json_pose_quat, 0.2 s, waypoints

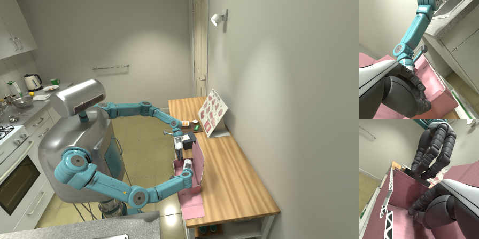R 545 41 16, 2 53 -85, 35 79 51, 0, tips 14 50 121, 26 49 125, 3 52 125. L 503 69 92, 1 -17 -98, -6 98 -17, 20, tips 15 -29 125, 21 -65 125, 4 -63 125. Base. Camera 454 -798 911, 7 85 -52, 99 -12 -6
{"right": {"position": [0.545, 0.041, 0.016], "rotation": [0.039, -0.173, -0.945, -0.275], "gripper": 0.000, "thumb": [0.014, 0.050, 0.121], "index": [0.026, 0.049, 0.125], "middle": [0.003, 0.052, 0.125]}, "left": {"position": [0.503, 0.069, 0.092], "rotation": [0.004, -0.030, 0.996, -0.088], "gripper": 0.020, "thumb": [0.015, -0.029, 0.125], "index": [0.021, -0.065, 0.125], "middle": [0.004, -0.063, 0.125]}, "base": [0.000, 0.000, 0.000]}

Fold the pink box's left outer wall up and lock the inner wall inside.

{"right": {"position": [0.545, 0.038, 0.006], "rotation": [0.041, -0.179, -0.946, -0.266], "gripper": 0.001, "thumb": [0.010, 0.043, 0.123], "index": [0.026, 0.048, 0.124]}, "left": {"position": [0.505, 0.068, 0.090], "rotation": [0.002, -0.035, 0.996, -0.084], "gripper": 0.018, "index": [0.021, -0.063, 0.125]}}
